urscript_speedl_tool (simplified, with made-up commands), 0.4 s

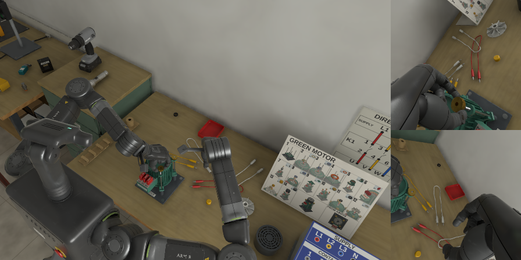R 83 874 631, 0 100 0, -2 0 100, 20, tips 15 22 124, 15 71 125, 7 44 74, -10 40 66, -21 39 60. L -88 1006 675, 0 100 0, -90 0 -43, 10, tips 15 -30 124, 15 -66 125, 6 -44 68, -10 -41 60, -21 -40 54. Base. Camera 1225, 4 75 66, 100 -5 0

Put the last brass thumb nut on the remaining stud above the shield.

right: speedl(in_tool([0.000, 0.000, 0.000, 0.00, 0.00, 0.00]), a=5)
right: rq_move(201)
right: set_thumb([0.000, 0.000, 0.000])
right: set_index([0.000, 0.000, 0.000])
right: set_middle([0.000, 0.000, 0.000])
right: set_ring([0.000, 0.000, 0.000])
right: set_little([0.000, 0.000, 0.000])
left: speedl(in_tool([-0.005, 0.001, 0.000, 0.00, 0.00, 0.00]), a=5)
left: rq_move(255)
left: set_thumb([0.000, 0.000, 0.000])
left: set_index([0.000, 0.000, 0.000])
left: set_middle([0.000, 0.000, 0.000])
left: set_ring([0.000, 0.000, 0.000])
left: set_little([0.000, 0.000, 0.000])
set_base([0.000, 0.000, 0.000])
